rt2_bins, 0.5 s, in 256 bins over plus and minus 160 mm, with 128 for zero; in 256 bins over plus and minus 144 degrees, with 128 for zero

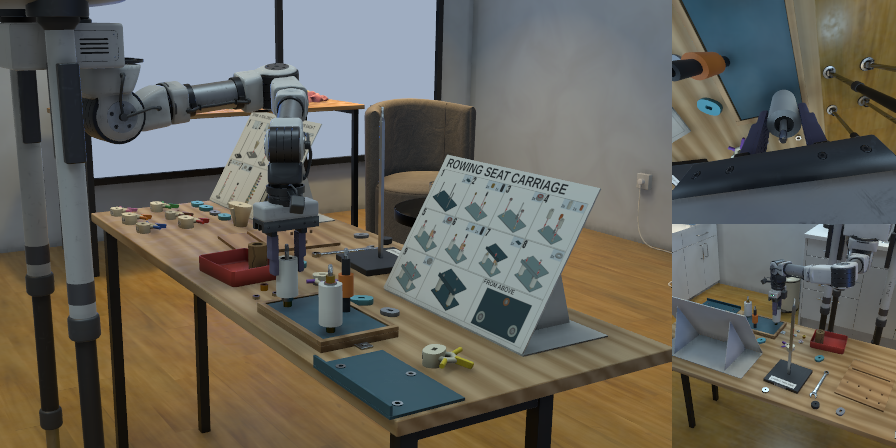R 447 -330 94, 0 0 -100, -100 3 0, 40. Base. Camera -299 -1731 539, 51 83 -23, 85 -52 0

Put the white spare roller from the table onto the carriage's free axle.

0 130 128 128 128 128 128 186 128 128 128
